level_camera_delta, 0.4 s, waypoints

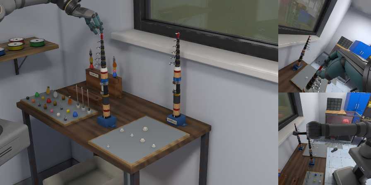R -161 357 1487, 41 91 10, 72 -25 -64, 10, tips 13 22 104, 13 53 105, 6 36 62. Base. Camera 748, -1 38 92, 100 2 0

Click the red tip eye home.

R488478452511499504531t500481500i499522500m500500500 B500500500
